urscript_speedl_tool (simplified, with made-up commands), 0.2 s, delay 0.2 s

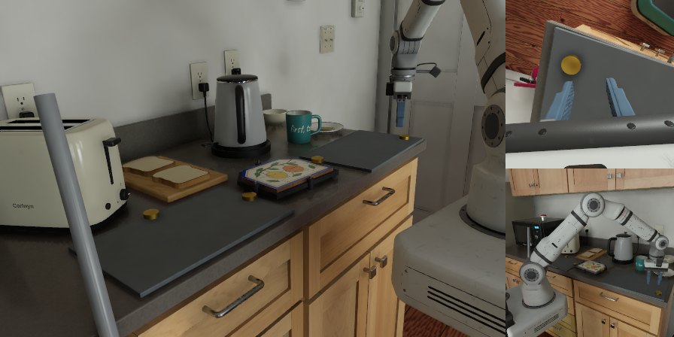R 427 283 1236, 0 100 -1, -30 -1 -95, 43. Base. Camera 351, -1 32 95, 100 4 0

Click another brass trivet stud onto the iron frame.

speedl(in_tool([0.010, -0.013, 0.009, 0.00, 0.00, 0.00]), a=5)
rq_move(156)
set_base([0.000, 0.000, 0.00])
